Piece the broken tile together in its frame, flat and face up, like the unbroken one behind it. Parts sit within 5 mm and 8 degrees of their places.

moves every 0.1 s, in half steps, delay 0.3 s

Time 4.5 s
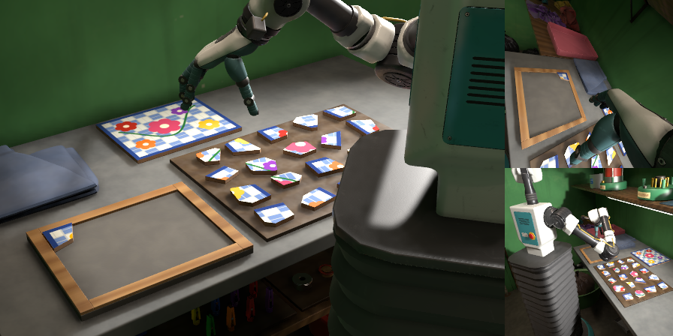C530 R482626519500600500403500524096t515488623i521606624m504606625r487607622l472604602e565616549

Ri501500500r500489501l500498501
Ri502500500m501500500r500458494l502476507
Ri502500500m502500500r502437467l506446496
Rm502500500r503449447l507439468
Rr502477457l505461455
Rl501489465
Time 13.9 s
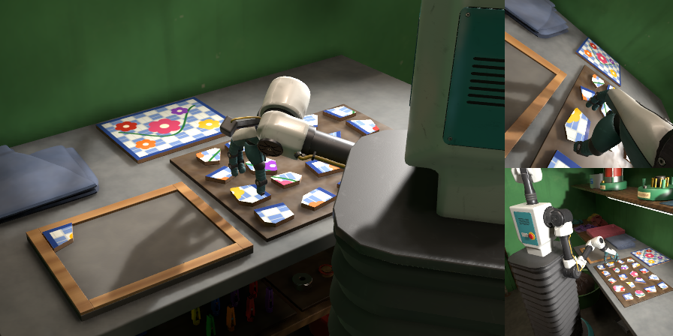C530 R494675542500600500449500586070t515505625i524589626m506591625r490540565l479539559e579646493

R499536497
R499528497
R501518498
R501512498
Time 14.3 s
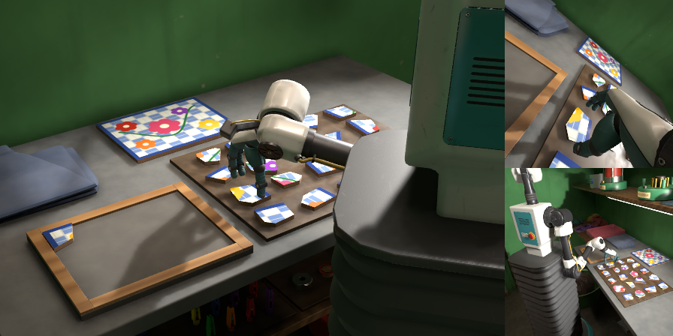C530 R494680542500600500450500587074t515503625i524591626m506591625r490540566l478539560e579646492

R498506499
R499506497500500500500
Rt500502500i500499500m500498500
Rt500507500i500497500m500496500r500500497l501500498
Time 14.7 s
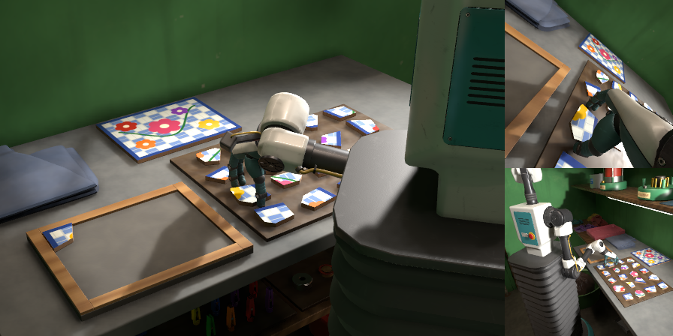C530 R493682542500600500450500587074t515502625i524591626m506591625r490540566l478539560e580646492

Rt500508500i500496500
R501504498r500500497l501500497
R501500498t500505500i500499500m500499500r500500497
R501498498t500502500i500501500m500501500r500500497l500500498
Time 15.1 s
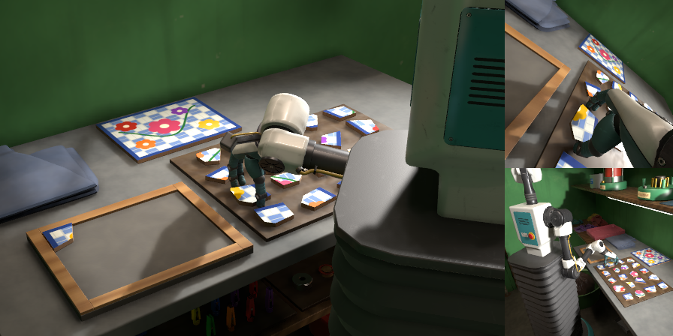C530 R493682542499600500450500587069t515505624i524588626m506588625r490540564l479539558e580646492

Rt500499500r500501498l500501498
Ri500502500m500502500
Rt500498500r500501501l500500501
Rt500498500
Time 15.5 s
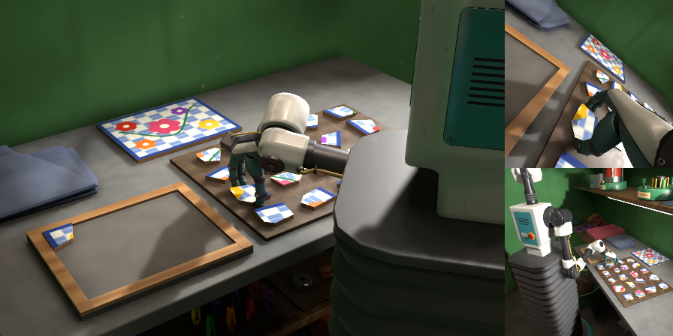C530 R494682542500600500450500587068t515506624i524589626m506589625r490541561l479540556e580646492

Rt500498500i500501500r500500502l500499502
Rt500505500i500495500m500494500
Rt501509500i500493500m500492500r500500499l500500499
R498494499r500500497l501501498
R498490499t500508500i500495500m500495500
R498482499t500507500i499494500m500496500r500500497l501501498
R499474497t500507500r500501497l500501498
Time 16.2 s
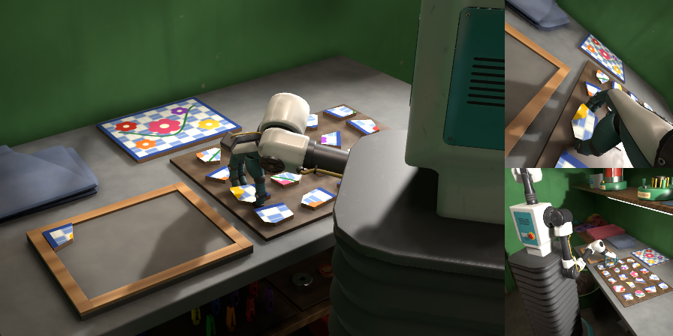C530 R494682542500600500450500587059t515510625i524586626m506583625r490541561l478540556e580646492

R499466497t501508500l500500498
R499462497r500501498l500500498
R498470499r499501498l500501498
R498484499
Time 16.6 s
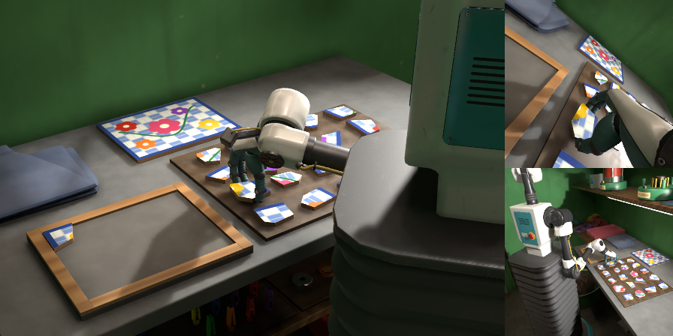C530 R494679542500600500450500587058t515510625i524585626m506581625r490541558l479541553e579646492

hold
hold
R471490487502484501500
R440484473504464502500
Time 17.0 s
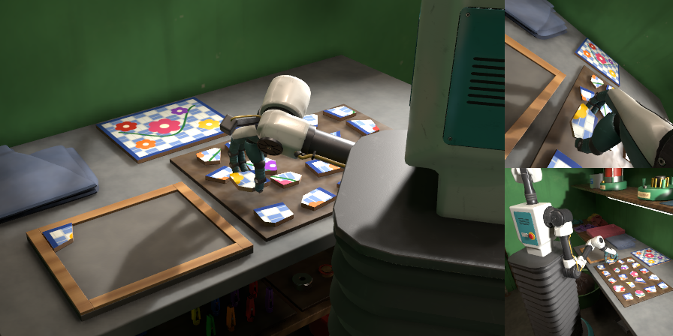C530 R494674542500600500450500587058t515510625i523585626m506581625r490542556l478542551e579646493

R409484459505444504500
R386490451505430504500
R379494448504424506500
R378496450503424508500
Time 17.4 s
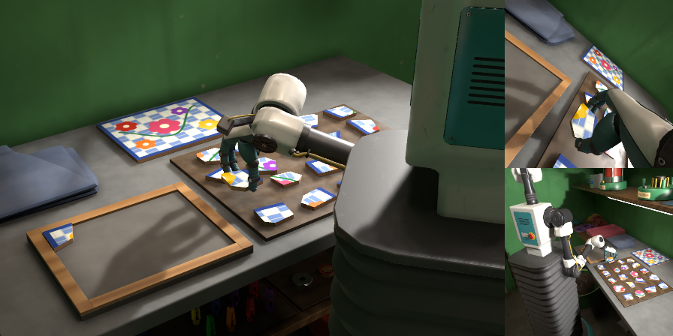C530 R483672538498600502432497573058t515510625i523585626m506581625r490542556l478542551e571647490

R376498449502422510500
R379500448500424509500
R379502448500424509500
R380504451499424508500
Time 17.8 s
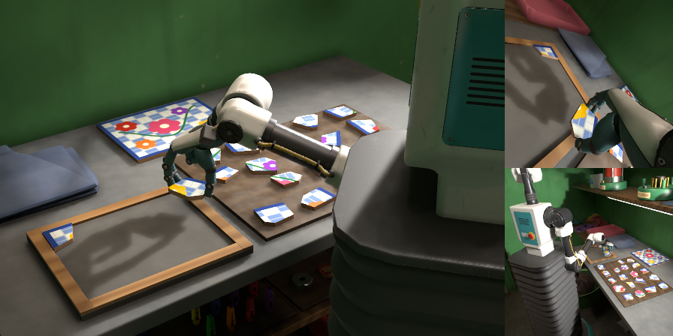C530 R460672528493600502406493533058t515510625i523585626m506581625r490542556l478542551e554645490

R394506457499434508500
R417506465497448507500
R445506476498464505500t500508499r500501499
R469506486498478504500
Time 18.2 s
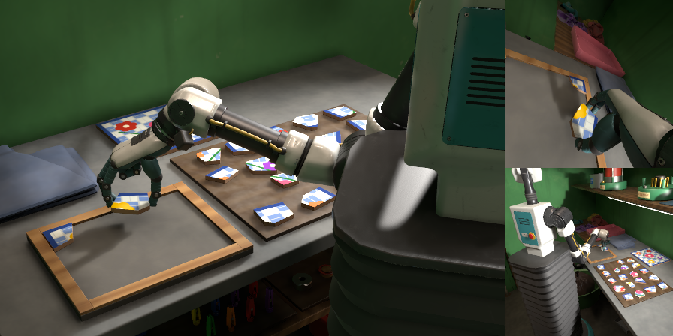C530 R432673517488599497404487474058t515510625i523585626m506581625r490542556l478542551e533638496

R488504492499490502500
hold
hold
hold
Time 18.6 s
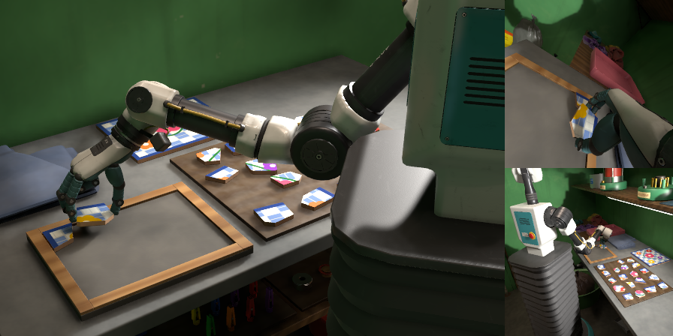C530 R424675513486599493411485457058t515510624i523585626m506581625r490543556l478542551e524632498

hold
hold
R503496497
hold
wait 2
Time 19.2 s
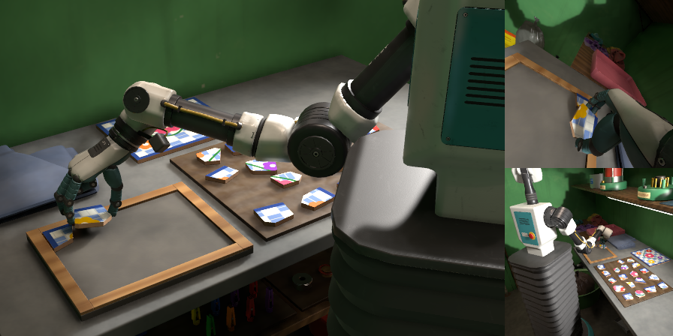C530 R424675513486599493411484457058t515510624i523585626m506581625r490543556l478542551e524632498

R501494492
R501494487
R502500490
R502506495
R502512496
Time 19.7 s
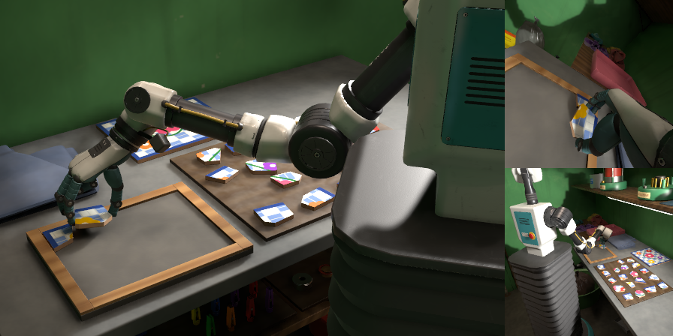C530 R424675512486599493411484457058t515510624i523585626m506581625r490543556l478542551e524632498

R501516498
R501512498
R501506498
hold
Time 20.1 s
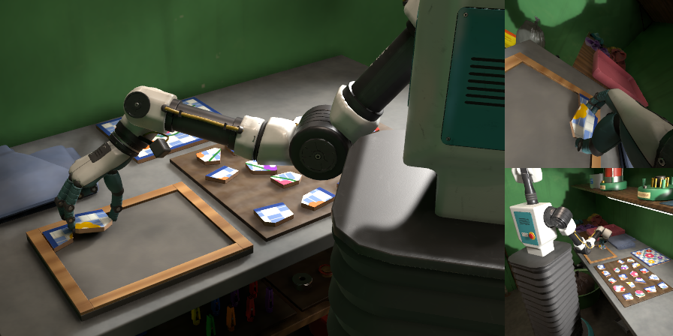C530 R424678512486599493411484457058t515510624i523585626m506581625r490543556l478542551e524632497

R501498498
hold
R498498499
hold
hold
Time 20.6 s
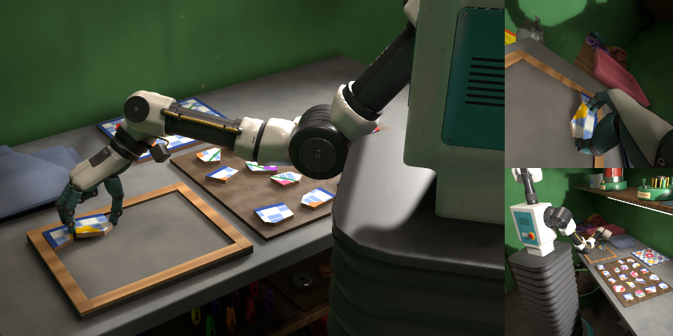C530 R424679512486599493411485457058t515510624i523585626m506581625r490543556l478542551e524632497

hold
R502500496t500506500i500496500
R502502496t500502500i500499500m500499500
Rt500499500i500501500m500501500
Rt500497500i500503500m500503500
R502498496t500495500i500505500m500505500
R503494497t500495500
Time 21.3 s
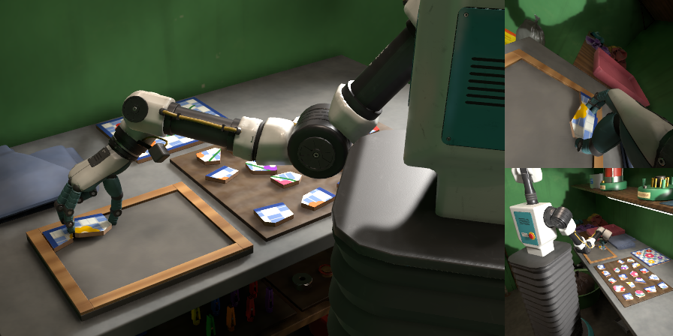C530 R423679512486599493411485457059t515510624i524585626m506582625r490543556l478542551e523632497

R503482499t500495500i500501500m500503500
R501470498500500500500t500497500i500499500m500502500r500500501
R499460497504500491500t500499500m500502500r500499502l500500503
R498460495511500481500m500502500r500498506l501498505
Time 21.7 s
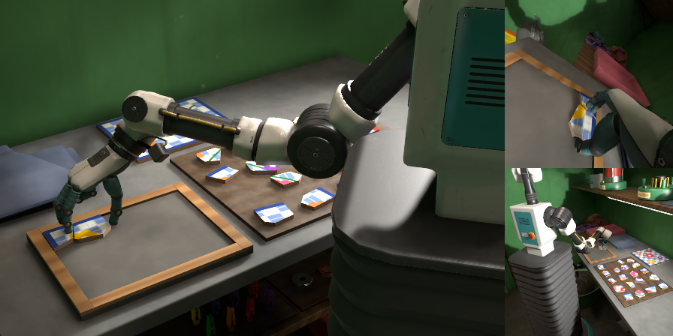C530 R424679512487599493411485457068t515505624i524590626m506586625r490543556l478542551e524632497

R498472495509500484500r500499504l501497504
Rr500497504l501498504
Rr500498503l500499504
Rr500499503l500500503
